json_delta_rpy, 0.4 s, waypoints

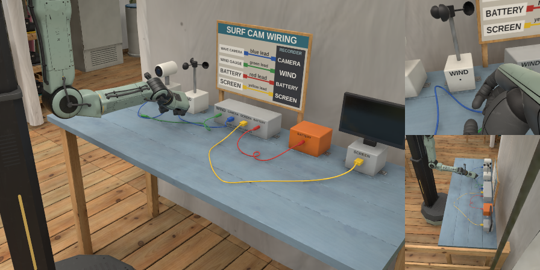R 518 221 854, 2 66 -76, 100 -3 1, 10, tips 22 35 129, 24 77 131, 8 53 89, -13 48 79. Base. Camera -137 -1259 1491, 43 80 -42, 88 -48 0

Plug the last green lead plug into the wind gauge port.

{"arm": {"position": {"x": -39.9, "y": 52.0, "z": -10.4}, "rotation": {"roll": -3.9, "pitch": 0.2, "yaw": 26.8}, "thumb": {"thumb_x": 0.1, "thumb_y": -0.2, "thumb_z": 0.0}, "index": {"index_x": 0.0, "index_y": 0.5, "index_z": 0.0}, "middle": {"middle_x": 0.0, "middle_y": 0.0, "middle_z": 0.1}, "ring": {"ring_x": 0.0, "ring_y": -0.1, "ring_z": 0.0}}, "base": {"forward": -0.3, "left": 0.0, "turn_left": 0.0}}
